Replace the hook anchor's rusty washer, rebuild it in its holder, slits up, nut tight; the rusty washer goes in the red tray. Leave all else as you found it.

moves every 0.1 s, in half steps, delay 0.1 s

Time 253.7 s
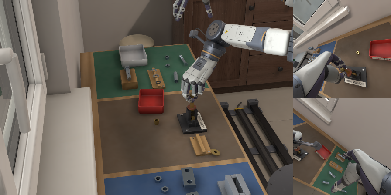C532 R532645609500600500401500485096t515488623i521606624m504606625r487607622l472604602e576628688 L527690550500600500576500565006t515463624i524442625m506443624r490460562l479461556e594623500

Lr500500497l500500498
Li499505498m500502499l500500498
L500490500
L500474500t502493498r500499498l500499498e505482503
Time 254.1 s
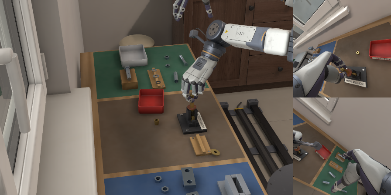C532 R532645609500600500401500485096t515488623i521606624m504606625r487607622l472604602e576628688 L527690550500600500576500565006t514464624i524442625m507443624r490460559l479460553e594623500

L500456500e510472503
L500446500
L500442500r500499499l500499499
L499440502
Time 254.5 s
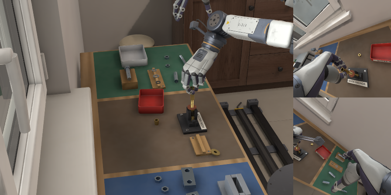C532 R532645609500600500401500485096t515488623i521606624m504606625r487607622l472604602e576628688 L527681550500600500576500565006t514464624i524442625m507443624r490459557l478459552e596619500

L497440505
L496444512t503493498r500498499
L493466523
L488502537e484496535
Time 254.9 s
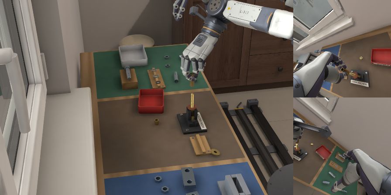C532 R532645609500600500401500485096t515488623i521606624m504606625r487607622l472604602e576628688 L527669551500600500576500565006t515464624i524442625m507443624r490458556l478459551e597615501

L483544547e474514543
L481574551e466530545
L481590551e463544546
L484594548e466548545
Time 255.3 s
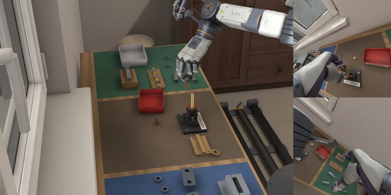C532 R532645609500600500401500485096t515488623i521606624m504606625r487607622l472604602e576628688 L523679561500600500576500565006t515464624i524442625m507443624r490457556l478459551e593617509

L485596546e468554544
L486592540e474550543
L487580534
L492560525
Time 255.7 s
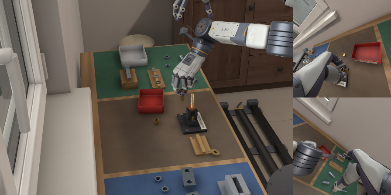C532 R532645609500600500401500485096t515488623i521606624m504606625r487607622l472604602e576628688 L520698569500600500576500565006t515464624i524442625m507443624r490457556l478459551e586627519

L496538516t502492497i499506498
L499516506
hold
hold
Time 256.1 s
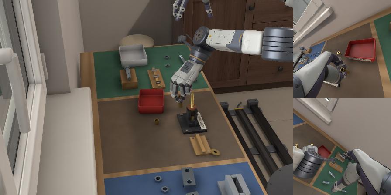C532 R532645609500600500401500485096t515488623i521606624m504606625r487607622l472604602e576628688 L519705572500600500576500565006t515463624i524442625m507443624r490457556l478459551e584633523

hold
L502510501498500508500t502492498
L504520500498500513500t502494499i499505499
L506518501499500511500t501498500i499502500m500501500
L502508501t500501500i500499500m500499500
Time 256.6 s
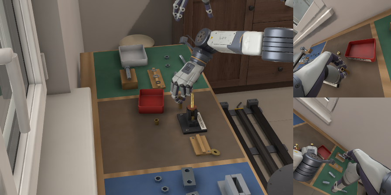C532 R532645609500600500401500485096t515488623i521606624m504606625r487607622l472604602e576628688 L519707572496600499576504565006t515463624i524442625m507443624r490457556l478459551e584633523

Lt500502499i500497499m500497500
hold
Li500499500
Lt500501500i500499500m500498500r500501501l500501501
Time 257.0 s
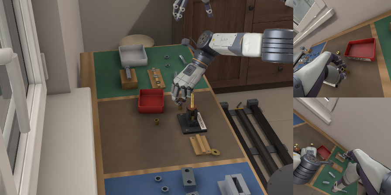C532 R532645609500600500401500485096t515488623i521606624m504606625r487607622l472604602e576628688 L520708572493600499575506565010t515465623i524439625m507441624r490457556l478459551e584634523

Lt500501501r500502504l500501504
Lt500502501m500498501l500501503
Lr500501507l501501506
Li499500500l501501504
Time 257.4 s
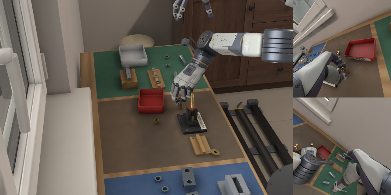C532 R532645609500600500401500485096t515488623i521606624m504606625r487607622l472604602e576628688 L520708572493600499575506565013t515467624i524438625m507439625r490459559l478460554e584634523

Lr500500504l501501504
L500490500r500500502
L500472500
L500460500e505474498
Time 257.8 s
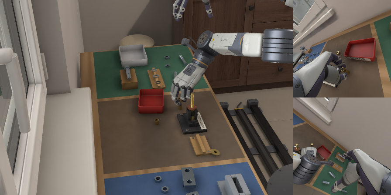C532 R532645609500600500401500485096t515488623i521606624m504606625r487607622l472604602e576628688 L520707572494600499575505565014t515468624i523438625m507438625r490459565l479461559e584634522

L501458498r500500501e505472498
L501470498
hold
hold
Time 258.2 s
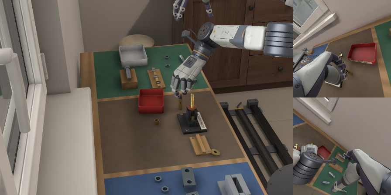C532 R532645609500600500401500485096t515488623i521606624m504606625r487607622l472604602e576628688 L520700572493600499575506565014t515468624i523438625m507438625r490459566l479461559e585629522

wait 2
Lt500501500
Lt500505501i500494502m499503497
Lt499518503i498479504m498514485
Lt500533501i497467501m499518468
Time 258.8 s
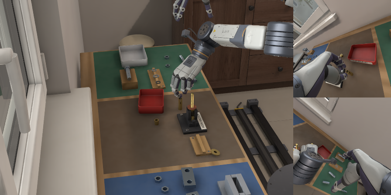C532 R532645609500600500401500485096t515488623i521606624m504606625r487607622l472604602e576628688 L520700572493600499575506565016t515469624i523437626m506439625r490459566l479461559e585629522

Lt500536498i493466496m501512460
Lt500527496i494477495m501505469
Lt500514497i495488497
Lm500501494
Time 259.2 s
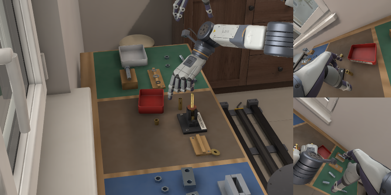C532 R532645609500600500401500485096t515488623i521606624m504606625r487607622l472604602e576628688 L520700572493600499575506565064t515506625i517398625m506457582r490459566l479461559e585629522

Lm500499496
L501496498500502500500t500490501i499505501
L503478490501516498500t500489501i500512501
L506456476505530496500t500487500i500512500
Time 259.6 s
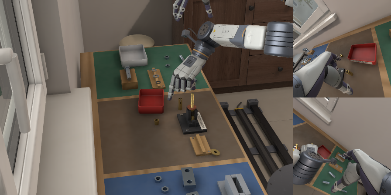C532 R532645609500600500401500485096t515488623i521606624m504606625r487607622l472604602e576628688 L520699572494600499576506565067t515509624i515398625m506456575r490459566l479461559e585629522

L510430458507538495500t500490496i500508499
L515414445507538495500t500489489i500510488e550456407
L518410439506538496500t501488483i501512482e557460406
L520420438506540496500t501490486i501510484e560474409
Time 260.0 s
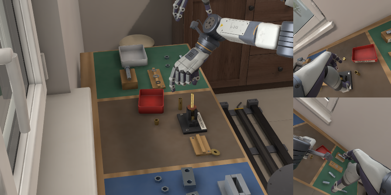C532 R532645609500600500401500485096t515488623i521606624m504606625r487607622l472604602e576628688 L522687565497600504589501546043t515493620i515413623m506456575r490459566l479461559e592622507

L519448440508540497500t499498497i500500499e555496414
L516480443508538497500t500496498i500501501m500500498r500500498l500500499
L511526456508538497500t500498499i500500499m501500500r500501500l500500501
L507566470508538497500t500498499i500503497m500500499r500500499l500499500
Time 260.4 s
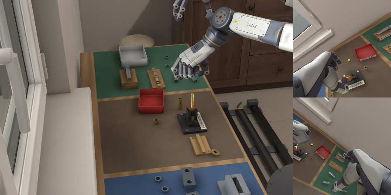C532 R532645609500600500401500485096t515488623i521606624m504606625r487607622l472604602e576628688 L526675553500600509598498520031t516485609i516421612m506456574r490459566l479461559e603620489

L503584486507540499500t500498500i500503498m500500497r500500497l500499498
L499582493509538500500t500499499i500499500m500500501r500500501l501500500e510552471
L499576497511538501500t501497498i500501500m500501500r499500500l501500500
L500570500511538501500t500499499i500502499m500500502r500500502l500500501
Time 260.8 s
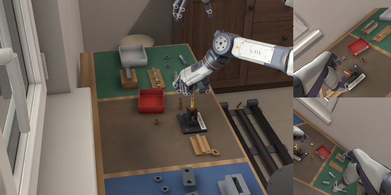C532 R532645609500600500401500485096t515488623i521606624m504606625r487607622l472604602e576628688 L527690549504599514600497492026t516481608i516424608m506456572r490460564l479460558e607631480

L500554500510538503500r500500501l500500501
L498538499510536503500t500501500i500501499
L499518497505522503500
hold
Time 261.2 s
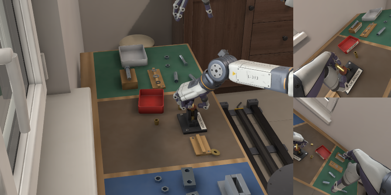C532 R532645609500600500401500485096t515488623i521606624m504606625r487607622l472604602e576628688 L527701549508598520594500466024t516480606i516426608m506456574r490460566l479461560e607641477

hold
L499500502t501496500i501505500
hold
L500502500501500498500i501505500
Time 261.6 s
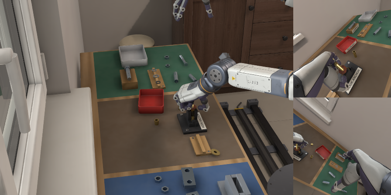C532 R532645609500600500401500485096t515488623i521606624m504606625r487607622l472604602e576628688 L527702549508598520593500462024t516480606i516426608m506456574r490460566l479461560e608642477

Li500505500
Lt500497500i500505500
Li500505500
Lt500497500i500505500
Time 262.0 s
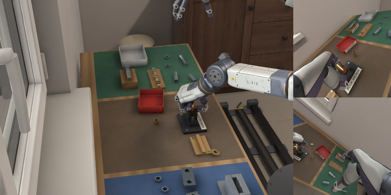C532 R532645609500600500401500485096t515488623i521606624m504606625r487607622l472604602e576628688 L527702549508598520593500462016t517476606i517433608m506456574r490460566l479461560e608642477

Lt500497500i500501500
Lt500499500
Lt500499499i500503499m500500499r500500499l500500499
Lt500498498i501505498m500500497r500500497l500500497
hold
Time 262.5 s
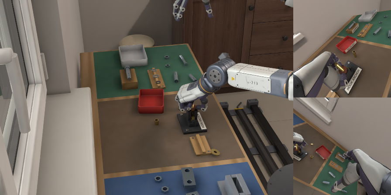C532 R532645609500600500401500485096t515488623i521606624m504606625r487607622l472604602e576628688 L527702549508598520593500462013t517474607i517435608m506456574r490460566l479461560e608642477

Lt500496499i501505498m500500497r500500497l501500497
Lm500500497r500500497l501499498
Lm500500497r500500497l501499498
Lt500497498m500500497r500500497l500500498
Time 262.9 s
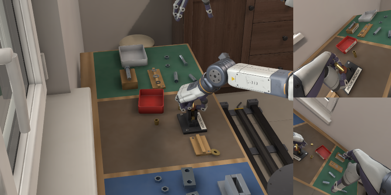C532 R532645609500600500401500485096t515488623i521606624m504606625r487607622l472604602e576628688 L527702549508598520593500462012t517473607i518435608m506456570r490460562l479460556e608642477

L500492500
L500474500m500500497r500499498l500500498
L500454500
L500442500e504470500
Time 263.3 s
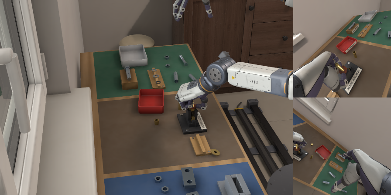C532 R532645609500600500401500485096t515488623i521606624m504606625r487607622l472604602e576628688 L527700549509598520593500462012t518473607i518435608m506456567r491460559l479460554e608642477

L500438500498506504500m500499499r499499499l500499499
L501438503496514512500
L496432507494518517500
L489418512493520519500
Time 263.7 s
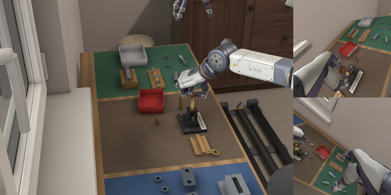C532 R532645609500600500401500485096t515488623i521606624m504606625r487607622l472604602e576628688 L527688549506598519591502458013t518473607i518435608m506455564r490459558l478459552e609637477

L473426527493522519500
L452454545491522518500e463482542
L438494560492522516500e448494559
L430526566492522516500e441512567
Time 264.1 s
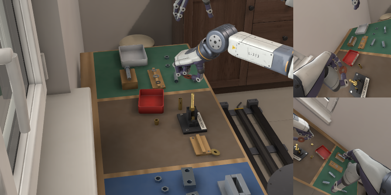C532 R533645609500600500401500485096t515488623i521606624m504606625r487607622l472604602e576628688 L521674554495599513583511445013t518473607i518435608m506455564r490459558l478459552e606633481

L431550564489522517500e444536566
L435562561489520517500e447542567
L438572560489520517500e454546568
L440576557488520519500
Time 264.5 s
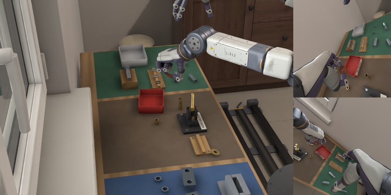C532 R532645609500600500401500485096t515488623i521606624m504606625r487607622l472604602e576628688 L507682567486599508572515432013t518473607i518435608m506455564r490459558l478459552e594638495

L444578552486522518500
L449580548487520516500
L459572540487520516500
L472558528486520518500
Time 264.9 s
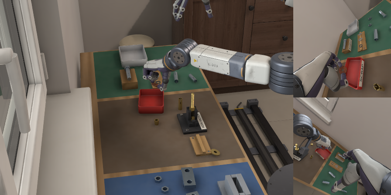C532 R532645609500600500401500485096t515488623i521606624m504606625r487607622l472604602e576628688 L495698578476597502559516421013t518473607i518435608m506455564r490459558l478459552e586649510

L486536515488516514500
L495518504
hold
L499500497500500500500
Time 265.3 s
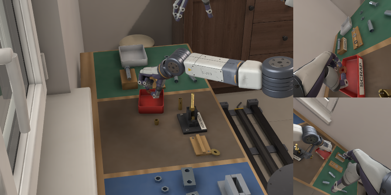C532 R532645609500600500401500485096t515488623i521606624m504606625r487607622l472604602e576628688 L491706582467594498548515414013t518473607i518435608m506455564r490459558l478459552e584655517

hold
hold
L502514501
L502528501
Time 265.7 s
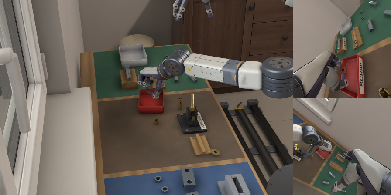C532 R532645609500600500401500485096t515488623i521606624m504606625r487607622l472604602e576628688 L491706582467594498548515414013t518473607i518435608m506455564r490459558l478459552e584655516

L500536500e499516506
L498534499e499514506
L500528500e500512504
L502522501t499498499i500504499r500499500e501512503
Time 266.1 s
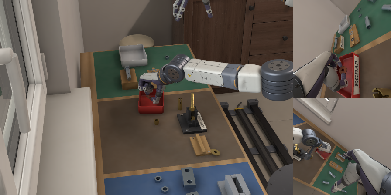C532 R532645609500600500401500485096t515488623i521606624m504606625r487607622l472604602e576628688 L491712582467594498548515414013t518473607i518435608m506455564r490459558l478459552e584658517

Lt500499500i500502500e499504502
L500504500t500501500i500499500r500501500
Lt500504501i500497500r500501500
Lt500505500i500495499
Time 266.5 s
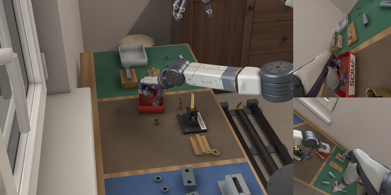C532 R532645609500600500401500485096t515488623i521606624m504606625r487607622l472604602e576628688 L491715582467594498549515414013t518473607i517435609m506455564r490458558l478459552e584659518

Lt500503499i500495499m500501503r500500502l500501502
Lm500501506r500501504
Lt499500500m500501507l500501505
Lm500500506
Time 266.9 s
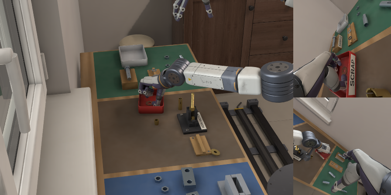C532 R532645609500600500401500485096t515488623i521606624m504606625r487607622l472604602e576628688 L491715582467594498548515414019t518477606i517429608m506456567r490459560l478460554e584659518

Lr500500502l501501504
Lm500500502r500500502
Lr500500502
Lm500500501r500500502l500500501
Lr500500502
L500494500502492501500t500502499i499498500r500500502
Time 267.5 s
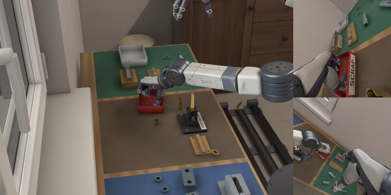C532 R532645609500600500401500485096t515488623i521606624m504606625r487607622l472604602e576628688 L491715582467594498548515414019t517477607i517429608m506457574r490460564l479461559e584659518

L500484500506480501500
L500472500511468501500t500502500
L500460500512464499500i500499500
L500448500513464500500
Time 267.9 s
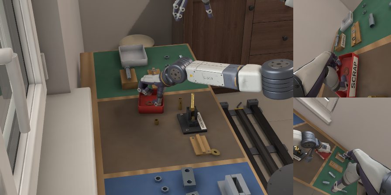C532 R532645609500600500401500485096t515488623i521606624m504606625r487607622l472604602e576628688 L491712582467594497559518421022t517479606i517427608m506456574r490460566l478461559e584655516

L501440498513464500500
L506436492513464500500e506446485
L509436487512464499500
L515436480512464499500
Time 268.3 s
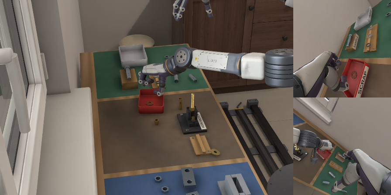C532 R532645609500600500401500485096t515488623i521606624m504606625r487607622l472604602e576628688 L491701581468595498576524440023t517480607i517427608m506456574r490460566l478461559e585645513

L519440476512464499500
L523444469513462502500
L525452464513464502500
L529458456512464499500e521474464
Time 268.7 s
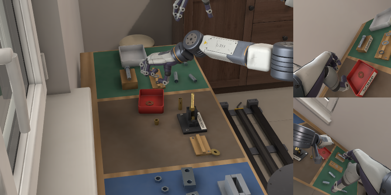C532 R532645609500600500401500485096t515488623i521606624m504606625r487607622l472604602e576628688 L495688576468595497588529463023t517480607i517427608m506456574r490460566l478461559e588638508

L534466452512464499500e520476465
L534472450512464499500e520482465
L537478449512464499500e520490465
L538484448512464499500e522488466
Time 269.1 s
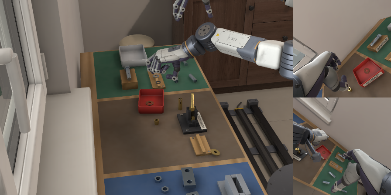C532 R532645609500600500401500485096t515488623i521606624m504606625r487607622l472604602e576628688 L501681567468595497594532490023t517480607i517427608m506456574r490460566l478461559e592634500

L539490446511464501500
L537494445509464500500
L539500446510464498500
L539502446512466499500
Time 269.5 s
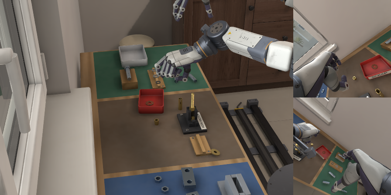C532 R532645609500600500401500485096t515488623i521606624m504606625r487607622l472604602e576628688 L509678555468595497593532516023t517480607i517427608m506456574r490460566l478461559e596632493

L540506444511464501500
L538510443511464501500e521500472
L537512445510464498500
L536514447510464498500
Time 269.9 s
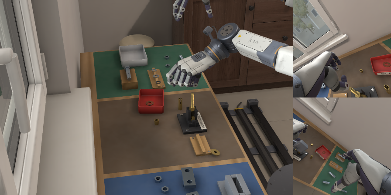C532 R532645609500600500401500485096t515488623i521606624m504606625r487607622l472604602e576628688 L517679544469595497586530542023t517480607i517427608m506456574r490460566l478461559e600633487

L538518448511464501500
L537522449511466501500
L538524448511464501500
L535526448510464498500e517510480
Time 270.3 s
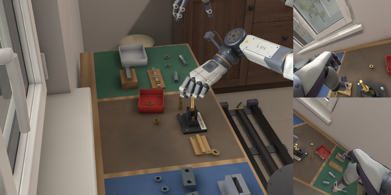C532 R532645609500600500401500485096t515488623i521606624m504606625r487607622l472604602e576628688 L525683533469595496572526564023t517480607i517427608m506456574r490460566l478461559e604636482

L534528450509464500500
L534530452511464501500
L534536455511464501500
L533540454512464499500
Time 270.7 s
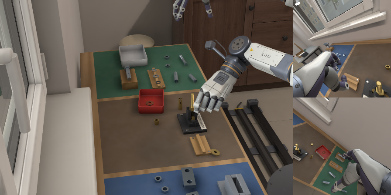C532 R532645609500600500401500485096t515488623i521606624m504606625r487607622l472604602e576628688 L532688523469595496553521582023t517480607i517427608m506456574r490460566l478461559e608639478

L529542456510464498500
L527546460509464500500e510520489
L524550467511464501500
L518550473511464501500
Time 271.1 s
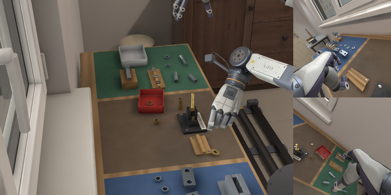C532 R532645609500600500401500485096t515488623i521606624m504606625r487607622l472604602e576628688 L539697514471595495531514594023t517480607i517427608m506456574r490460566l478461559e610644475

L513544480511464501500
L508540488511464501500
L505530496511464501500
L502520501507472499500
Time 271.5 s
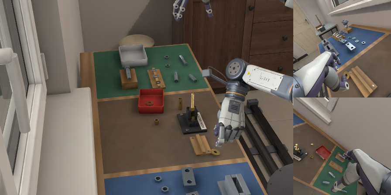C532 R532645609500600500401500485096t515488623i521606624m504606625r487607622l472604602e576629688 L542706509471595495505506600023t517480607i517427608m506456574r490460566l478461559e610650475

L500508500503486499500
hold
hold
hold
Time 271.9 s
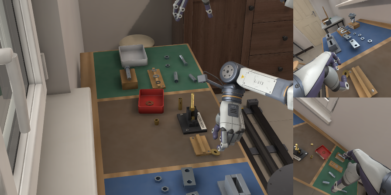C532 R532645609500600500401500485096t515488623i521606624m504606625r487607622l472604602e576629688 L542709509471596495493503600023t517480607i517427608m506456574r490460566l478461559e608652477

L499514502499500502500t500499500i500501500
L501530503501500503500
L501538503501500503500
L502534501
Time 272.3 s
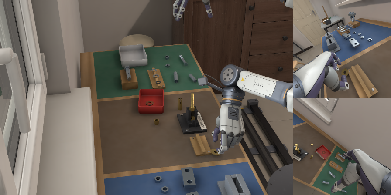C532 R532645609500600500401500485096t515488623i521606624m504606625r487607622l472604602e576629688 L542713510470595495493503600022t517479607i517427608m506456574r490460566l478461559e608654477

L502528501499502502500
L502520501499502502500
L500512500501500503500
hold
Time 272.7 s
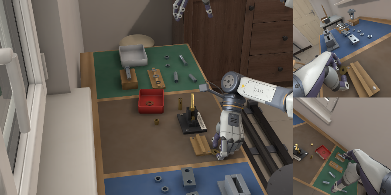C532 R532645609500600500401500485096t515488623i521606624m504606625r487607622l472604602e576629688 L542718510469595495493503600022t517479607i517428608m506456574r490460566l478461559e608657477

hold
hold
Lt500495500i500505500
hold
Li501505500
